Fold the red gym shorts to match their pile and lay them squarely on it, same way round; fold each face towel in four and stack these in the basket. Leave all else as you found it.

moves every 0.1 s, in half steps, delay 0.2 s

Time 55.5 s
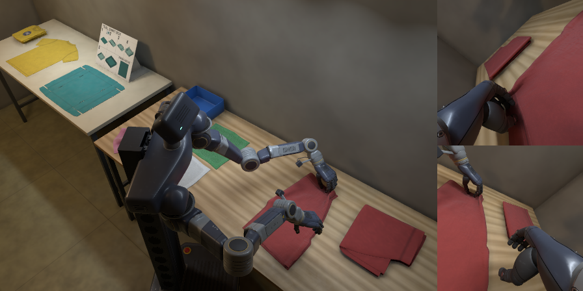C544 R573833470500600500595500531052t515513624i521580625m504580625r487581621l472583609e504760399 L612870551508599491438512577017t515469624i521437626m504437625r487436622l473434609e520826564

L501504494502500501500t500516500i500487500m500488500r501490500l500488500
L501506492t500527499i500480500m500484500r501483500l499480500
L501506494501500503500t501537498i500475501m500479501r500477500l500480500
L500506496503500503500t501538496i500480500m500482501r500482501l501485498
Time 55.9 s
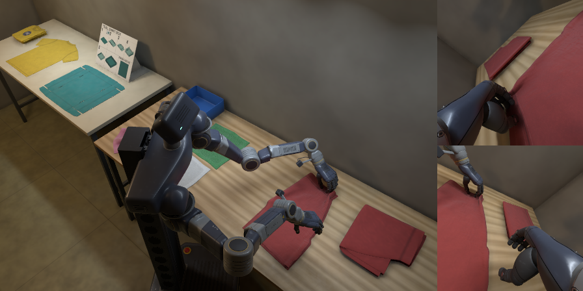C544 R573833470500600500595500531052t515513624i521581625m504580625r487581621l472583609e504760399 L613870550508599491438512577030t515475624i521430625m504430625r488430622l472426609e520826563

L498508495t501533495i500485499m500485500r500486500
L498508495501500503500t502522495i500495499m500490499l500495498
L500506496t501510497m500496499
L502504496502500501500t501502499i500501500
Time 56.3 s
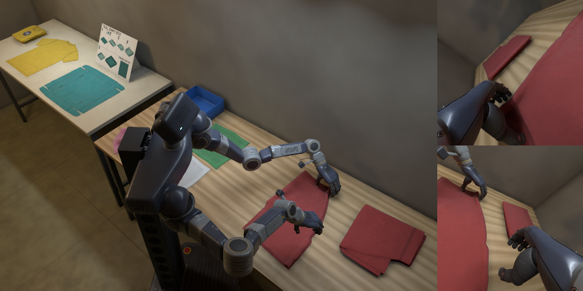C544 R573833469500600500595500531052t515513624i521580625m504580625r487581621l472583609e504760399 L614870548506600493438509578091t516513621i521405625m504408626r488407622l474410609e522824563

L500502496t500496501
L501502494502500501500t499492502
L501500492t499488502
L503500493502500501500t499488502
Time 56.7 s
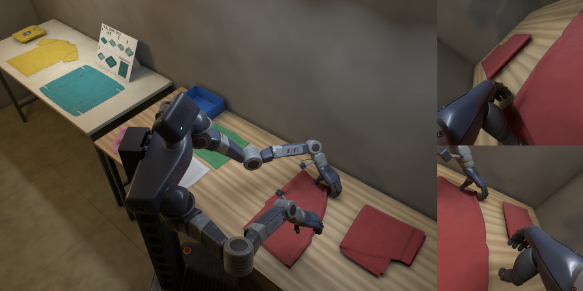C544 R573833470500600500595500531052t515513624i521580625m504580625r487581621l472583609e504760399 L615870548505600495437507578096t517518620i521406625m504406625r488406622l472406607e523823563

L503502493t499491501
L503502493500500500500t499494501
L501502494500500500500t499495501
L501502494502500501500
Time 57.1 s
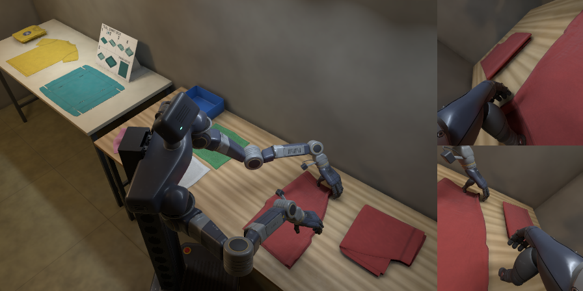C544 R573833470500600500595500531052t515513624i521581625m504580625r487581621l472583609e504760399 L616870546503600496437505578086t515507622i521406625m504406625r488406622l472406607e524821562

L503502493t499495501
L504502491499500502500
L501502492
L500502496500502500500t500497500
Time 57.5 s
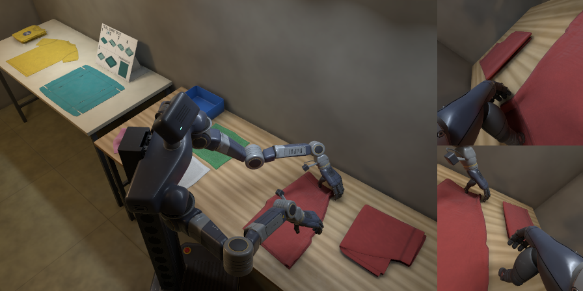C544 R573833470500600500595500531052t515513624i521580625m504580625r487581621l472583609e504760399 L617870545502600498437503578083t515504623i521406625m504406625r488406622l472406607e526819561

Lt500496500
hold
Lt500496501
hold
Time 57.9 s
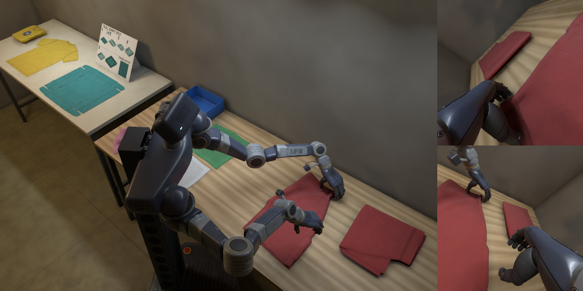C544 R573833470500600500595500531052t515513624i521581625m504580625r487581621l472583609e504760399 L617870545501600498438502578080t514501623i521406625m504406625r488406622l472406607e526818561

L496500498t500496501
L496494498498498499500
L496488498t501495500
L496478498500498500500
L496472500t501498500
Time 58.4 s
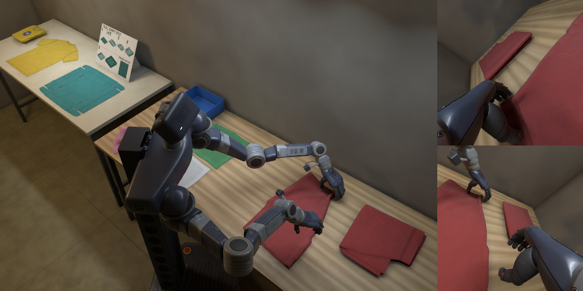C544 R573833470500600500595500531052t515513624i521581625m504580625r487581621l472583609e504760399 L617870544501600498437502578078t514499624i521406625m504406625r488406622l472406607e526819561

L496468500500498500500t500503501
L496466500500496500500t500504501
L494466499500494500500
L492466499502492501500t500502500
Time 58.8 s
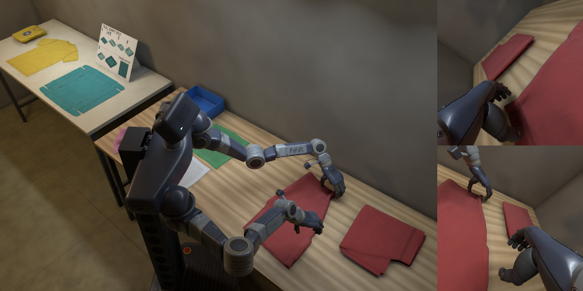C544 R573833470500600500595500531052t515513624i521580625m504580625r487581621l472583609e504760399 L617864544501600498436502576077t515498624i521406625m504406625r488406622l472406607e526820561

L487464499502486501500
L478462499500478500500
L469462497500474500500
L459464495500474500500
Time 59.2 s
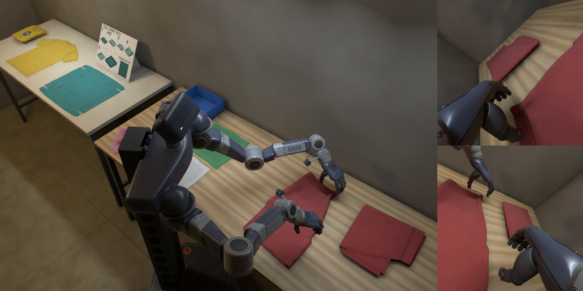C544 R573833470500600500595500531052t515513624i521581625m504580625r487581621l472583609e504760399 L615856544501600499429501570079t515500625i521406625m504406625r488406622l472406607e523824560

L450464495499474502500
L443464494501474503500
L437466494502474501500
L433470494500476500500
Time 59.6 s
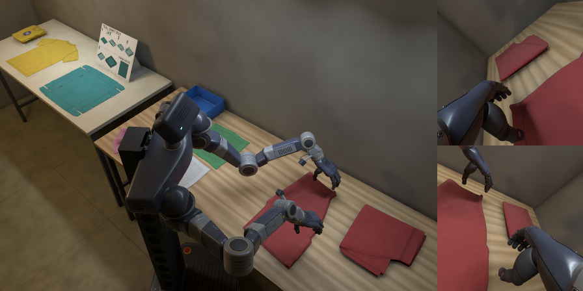C544 R573833470500600500595500531052t515513624i521581625m504580625r487581621l472583609e504760399 L606848543501600499416501554079t515500625i521406625m504406625r488406622l472406607e515832558

L433472494499478502500
L433474494501480503500
L437478494501482503500
L442480494499484502500
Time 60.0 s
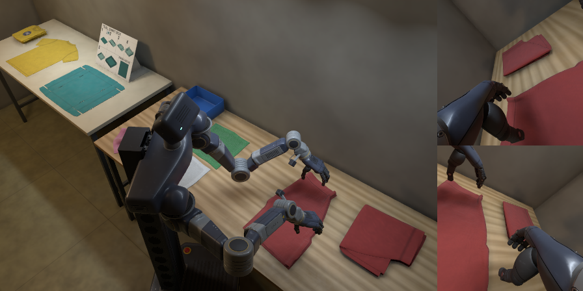C544 R573833470500600500595500531052t515513624i521581625m504580625r487581621l472583609e504760399 L591841542501600500407501537079t515500625i521406625m504406625r488405622l472406607e506839556

L448482494499486502500
L456486496501490503500
L475492498502494501500
L491498500500498500500
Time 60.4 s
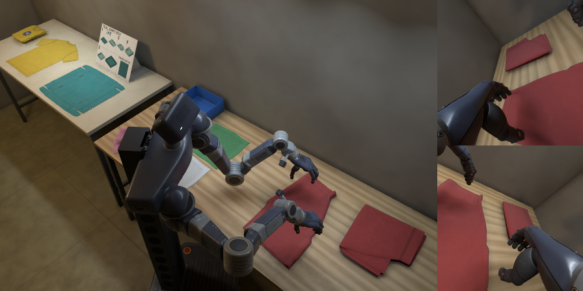C544 R573833469500600500595500531052t515513624i521580625m504580625r487581621l472583609e504760399 L579837540500600500403501526079t515500625i521406625m504406625r488405622l472406607e501842554

hold
hold
hold
hold
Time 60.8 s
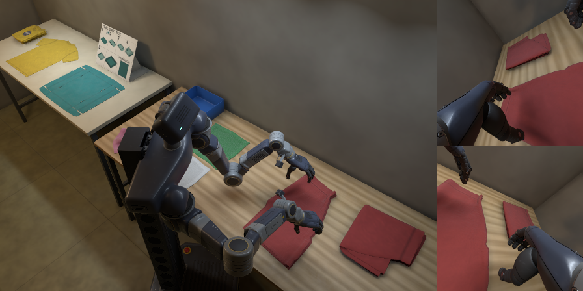C544 R573833469500600500595500531052t515513624i521580625m504580625r487581621l472583609e504760399 L577837540500600500403500524079t515500625i521406625m504406625r488405622l472406607e500842554

B500497504
B501487514
B502473529
B503459542
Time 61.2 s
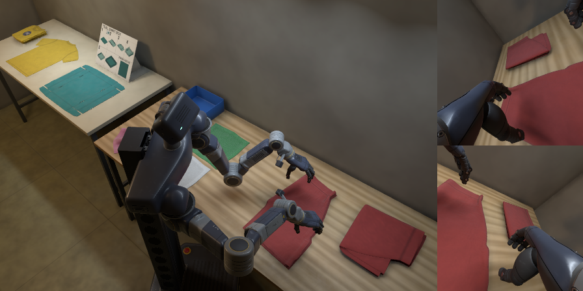C544 R574833471500600500595500532052t515513624i521581625m504580625r487581621l472583609e506760398 L576837541500600500403500522079t515500625i521406625m504406625r488405622l472406607e499842553

B504450552
B505445557
B505444559
B505447556
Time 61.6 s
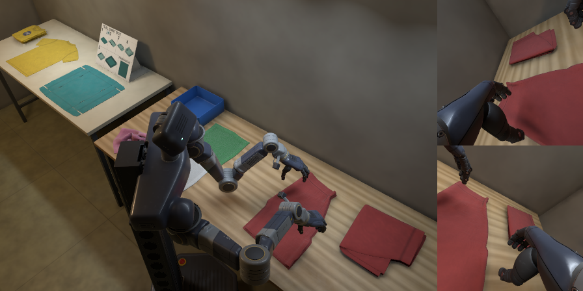C544 R578833469500600501588500548052t515513624i521580625m504580625r487581621l472583609e521760388 L568837539500600500400500505079t515500625i521406625m504406625r488405622l472406607e492842541

B504454550
B503464539
B502477526
B501490511
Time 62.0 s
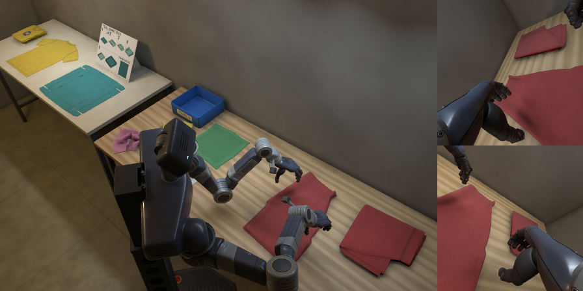C544 R582833470499600501580500560052t515513624i521581625m504580625r487581621l472583609e538760382 L562837538500600500400500492079t515500625i521406625m504406625r488405622l472406607e485842528

hold
hold
L497498501
hold
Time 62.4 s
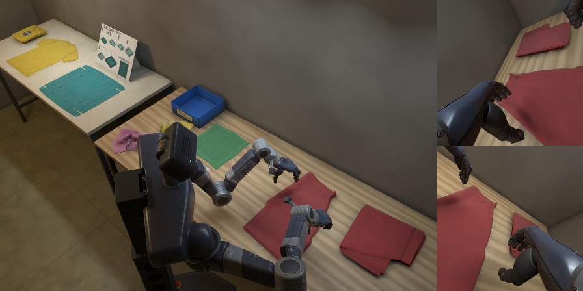C544 R582833472500600500579500561052t515513624i521580625m504580625r487581621l472583609e541760381 L561837539500600500401500490079t515500625i521406625m504406625r488405622l472406607e485842526

hold
hold
hold
hold
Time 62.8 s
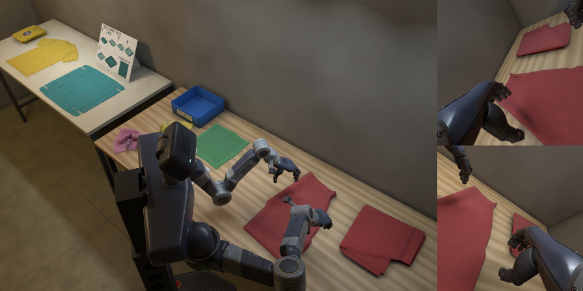C544 R582833471500600500579500561052t515513624i521580625m504580625r487581621l472583609e540760381 L562837538500600500400500490079t515500625i521406625m504406625r488405622l472406607e485842526

R499506513500498500500t500497500i500503500m500503500r500504500l500503500 L493504501500496500500t500497500i500504500m500504500r500502500l500503501
R501516522502496501500t500491500i500509500m500509500r500510500l501506500 L487512499498490499500t500496500i500503500m500501500r500504500
R502524529502496501500 L486518498498486499500t501486501i499508501m500504500
R503526532502494501500 L484520497498484499500t500498500i500503500m500501500
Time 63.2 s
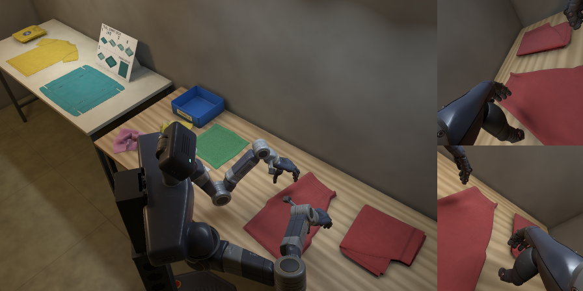C544 R582835474499600501578500562059t515510624i521584625m504584625r487585621l472586609e542762383 L560838538500600499401500486075t515498625i521408625m504408625r488407622l473410609e483843525

R502528536502494501500l500501500 L482522496496484498500t500490500i500507500m500505500
R501530538502494501500l499502500e516526533 L481526498496482498500t499505499i500498499m500501500
R503534538502492501500l499503499e515528535 L481528498498478499500i500497500
R504536535504492502500e512530532 L482530496496478498500i500496500
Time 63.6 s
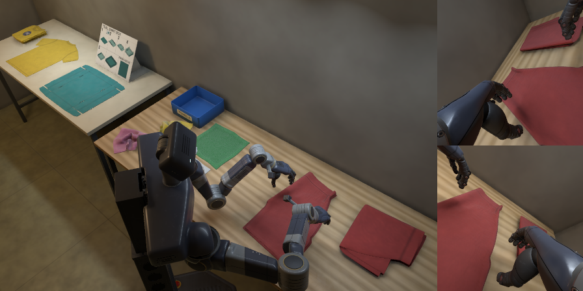C544 R583842481498600502575500566070t515504624i521589625m504589625r487590621l473590609e545768389 L557844538502600497404501474062t515490625i521414625m504411625r488409622l473411609e476846522

R503536532504492502500 L483530494496478498500
R503536528504492502500 L485530493496476500500
R503534523504492502500 L488532492496478500500
R503534519502492501500 L490532493498482499500
